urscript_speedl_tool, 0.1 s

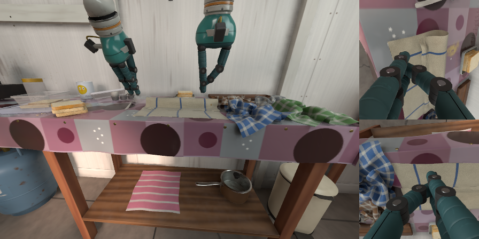R 88 19 358, 4 97 26, -100 2 10, 0, tips 0 17 141, 12 19 157, -12 21 158. L -146 25 407, 6 80 59, 19 -59 78, 0, tips 0 -17 141, 12 -22 158, -12 -19 157. Base. Head 6 20. Camera 938, 0 35 94, 100 0 0

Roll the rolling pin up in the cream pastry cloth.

speedl(in_tool([-0.052, 0.004, 0.016, 0.01, -0.05, -0.66]), a=5) # right
rq_move(255) # right
set_thumb([0.000, 0.000, 0.000]) # right
set_index([0.000, 0.000, 0.000]) # right
set_middle([0.000, 0.000, 0.000]) # right
speedl(in_tool([-0.016, 0.035, 0.020, -0.06, 0.01, -0.04]), a=5) # left
rq_move(255) # left
set_thumb([0.000, 0.000, 0.000]) # left
set_index([0.000, 0.000, 0.000]) # left
set_middle([0.000, 0.000, 0.000]) # left
set_base([0.000, 0.000, 0.00])
set_head([0.00, 0.00])
